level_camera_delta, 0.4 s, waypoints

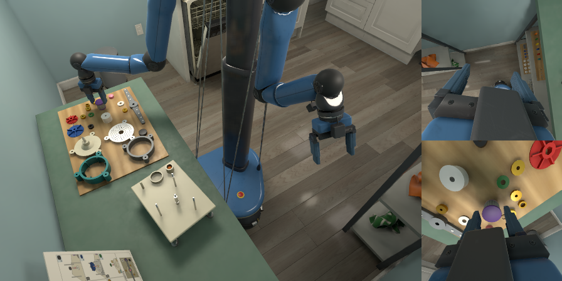R -586 872 981, 0 100 0, -100 0 10, 53. L 344 663 474, 22 88 -42, -97 15 -19, 94. Base. Camera 930, -3 78 63, 100 4 0

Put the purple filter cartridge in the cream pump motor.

R500514500500499501500 L500500500 B500500500
